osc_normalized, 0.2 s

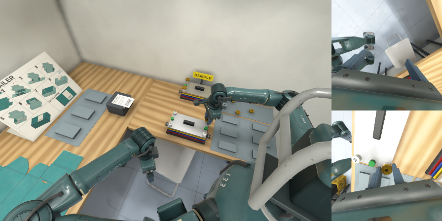R 452 -165 942, 0 0 -100, 98 -22 0, 29. L 320 220 998, 0 0 -100, 100 -10 0, 110. Base. Camera 66 263 1654, 58 -26 -77, -39 -92 2

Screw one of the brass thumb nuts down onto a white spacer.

[0.000, -0.001, 0.000, 0.012, 0.000, -0.011, 0.58, 0.000, 0.000, 0.000, 0.000, 0.000, 0.000, -1.00, 0.000, 0.000, 0.000]
